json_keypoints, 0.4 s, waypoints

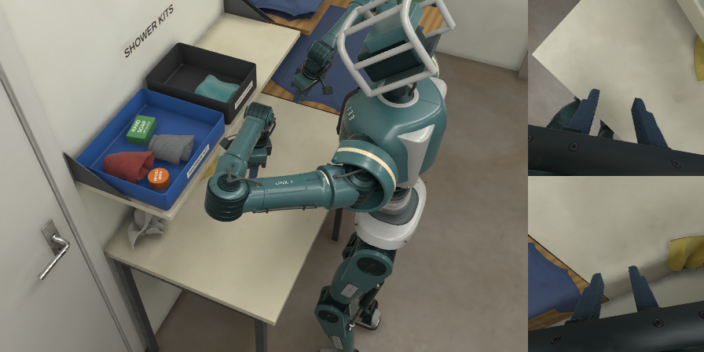R 359 -227 1071, 28 -10 -95, 33 94 0, 34. L 357 157 1099, 10 8 -99, 58 -82 -1, 44. Base. Camera -107 1062 2255, 28 -59 -76, -91 -41 -1
{"right": {"points": [325.0, -216.0, 1185.7, 350.1, -253.1, 1071.1, 368.2, -201.7, 1071.4]}, "left": {"points": [344.6, 147.9, 1218.0, 375.6, 131.4, 1098.9, 338.7, 183.6, 1099.2]}, "base": [0.0, 0.0, 0.000]}

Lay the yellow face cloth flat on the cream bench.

{"right": {"points": [324.8, -217.1, 1083.6, 349.9, -254.0, 969.0, 367.9, -202.7, 969.3]}, "left": {"points": [344.3, 146.8, 1116.5, 375.4, 130.5, 997.4, 338.5, 182.7, 997.8]}, "base": [-0.1, -0.7, 0.000]}
